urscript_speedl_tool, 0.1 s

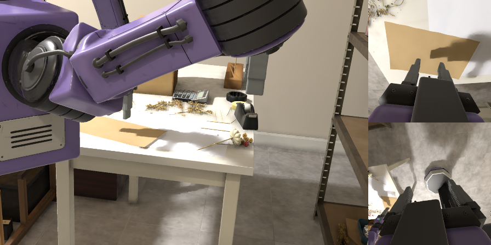R 139 224 816, 0 100 0, -10 0 -100, 94. L -159 486 1311, 0 100 0, 91 0 -41, 47. Camera 544, 2 36 93, 100 -7 0

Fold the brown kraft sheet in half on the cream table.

speedl(in_tool([0.000, 0.000, 0.000, 0.00, 0.00, 0.00]), a=5) # right
rq_move(0) # right
speedl(in_tool([-0.007, 0.001, 0.068, 0.00, 0.00, 0.00]), a=5) # left
rq_move(129) # left
